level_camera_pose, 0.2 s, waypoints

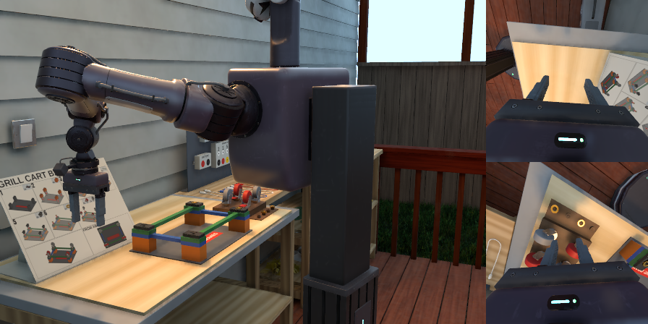R 61 426 1948, 0 100 -1, 12 -1 -99, 36. L -392 368 1241, 0 100 0, -90 0 45, 70. Base. Camera 564, 0 18 98, 100 0 0
R515607737500600499512499401036 L402592560500600500410500545070 B500500500

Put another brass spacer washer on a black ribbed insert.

R525612743500600500508500400036
